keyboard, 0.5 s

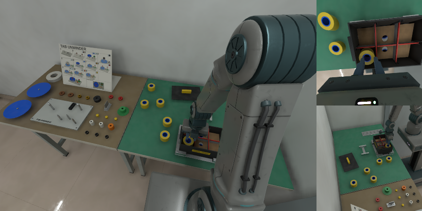R 166 656 345, 0 100 1, 97 0 -23, 27. Base. Camera 1570, 0 76 65, 100 0 0

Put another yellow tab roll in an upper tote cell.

> a98 f3 w44
